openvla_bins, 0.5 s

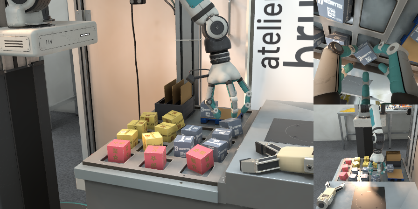R 220 20 1195, 19 97 13, 89 -23 40, 68, tips 0 -42 147, 40 -13 147, 25 34 147, -25 34 146, -40 -13 147. Base. Camera 446, -4 -96 -28

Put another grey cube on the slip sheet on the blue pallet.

131 139 131 127 130 127 97 128 132 128 124 130 128 126 125 128 130 125 128 131 129 128 128 128 128
